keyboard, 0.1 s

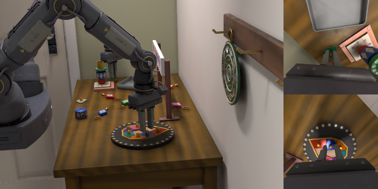R -13 557 1362, 0 100 0, -71 0 -70, 25. L -168 570 2062, 0 100 0, -62 0 -78, 11. Base. Camera 603, -2 31 95, 100 5 0

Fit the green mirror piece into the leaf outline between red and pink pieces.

R> r8 s7 q1 L> d1 r22 s4 q1 x3
